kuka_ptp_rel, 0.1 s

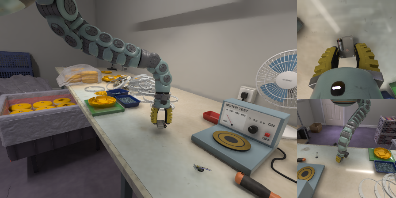R joints 9 12 30 5 32 -27 -78, 402 -357 51, -19 -7 -98, -30 95 -1, 38. Torso joints 636. Camera -183 -376 335, 94 13 -31, 17 -98 8

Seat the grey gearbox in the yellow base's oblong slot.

PTP_REL {A1 0.41, A2 -0.66, A3 0.23, A4 0.94, A5 1.60, A6 -0.69, A7 1.43}
GRIP(34.2)
